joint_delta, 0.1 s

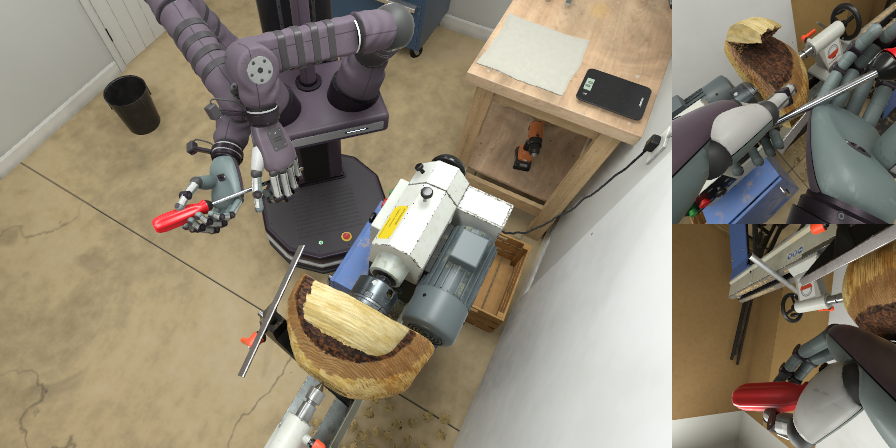R joints 53 3 67 112 52 -43 138, 648 -338 1370, 69 -53 50, 66 15 -74, 18, tips 16 25 139, 20 61 141, 4 55 139, -12 50 134, -28 56 120. L joints -20 47 58 74 -70 89 109, 552 -210 1282, -7 -38 -92, -87 -42 24, 0, tips 71 -109 89, 22 -75 117, 5 -79 124, -13 -73 118, -30 -64 100. Torso joints 574. Camera 1102 -148 2053, -47 9 -88, 24 97 -3

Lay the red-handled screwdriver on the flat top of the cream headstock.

R500500500499504501498485t506533488i499470485m501496498r500500500l500500500 L549488515541494429471500t500500501i499515490m500517489r501515489l501512491
